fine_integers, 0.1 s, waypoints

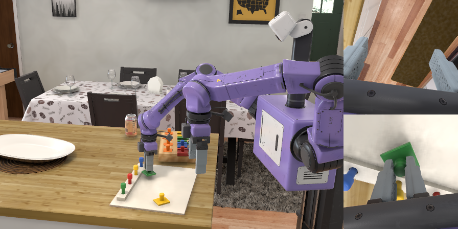R 543 -283 59, 1 0 -100, -20 98 0, 18. L 442 225 303, 0 0 -100, 0 100 0, 94. Base. Camera 659 1235 757, -13 -95 -29, -99 13 2
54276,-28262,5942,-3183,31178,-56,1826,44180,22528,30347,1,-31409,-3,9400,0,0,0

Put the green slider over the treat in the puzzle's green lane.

50638,-32819,11942,-5016,31003,-28,11,44185,22503,30290,8,-31422,-4,9400,-11,2,-4
